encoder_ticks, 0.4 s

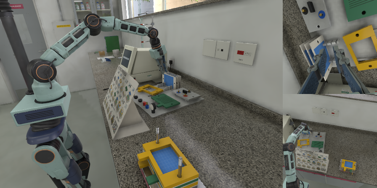R joints -26 54 -35 60 37 56 74, 752 125 186, 33 8 -94, -93 -12 -34, 20. Torso joints 450. Base. Camera 268 -865 498, 27 87 -41, 95 -32 -7
1752,2661,1645,2726,2469,2683,2887,20,450,0,0,2048

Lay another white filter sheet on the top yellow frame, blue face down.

1710,2763,1646,2610,2472,2592,2975,20,450,0,0,2048
